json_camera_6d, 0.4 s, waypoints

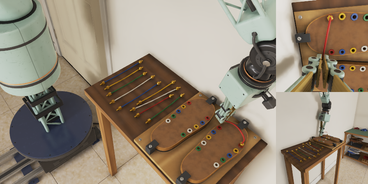R 281 78 849, -5 51 86, -89 37 -28, 2. Base. Camera 760, 0 -66 -75
{"arm": {"position": [0.281, 0.078, 0.849], "rotation": [0.457, 0.777, -0.433, -0.888, 0.369, -0.276], "gripper": 0.002}, "base": [0.000, 0.000, 0.000]}

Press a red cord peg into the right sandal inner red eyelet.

{"arm": {"position": [0.276, 0.068, 0.836], "rotation": [0.574, 0.580, -0.578, -0.808, 0.517, -0.283], "gripper": 0.000}, "base": [0.001, 0.000, 0.000]}
